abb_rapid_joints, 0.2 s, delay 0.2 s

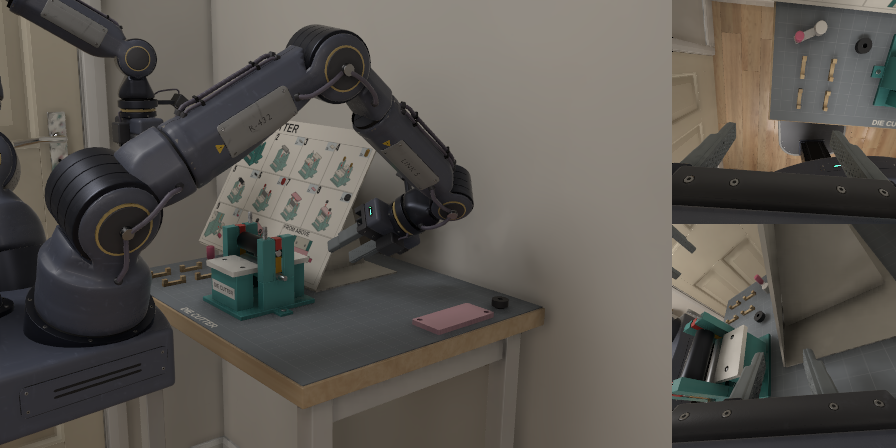R joints 4 58 -15 69 43 85 -99, 534 -133 75, -23 81 -54, 86 -8 -49, 44. L joints -23 6 -12 121 -21 59 17, 339 198 170, 0 -1 -100, -10 -99 1, 110. Torso joints 502. Base. Camera -351 -1029 422, 67 70 -23, 72 -69 1
T_ROB_R: MoveAbsJ [4.4,57.5,-15.4,69.0,42.7,84.7,-98.7], vmax, fine, tool0;
T_ROB_R: g_MoveTo 43.8;
T_ROB_L: MoveAbsJ [-22.7,5.5,-11.8,121.1,-21.3,59.1,16.9], vmax, fine, tool0;
T_ROB_L: g_MoveTo 109.6;
Set_torso [502.1];
Set_base [0.0,0.0,0.0];

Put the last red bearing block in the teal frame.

T_ROB_R: MoveAbsJ [2.1,57.6,-14.2,70.8,43.8,81.5,-97.2], vmax, fine, tool0;
Set_base [0.1,0.0,0.0];
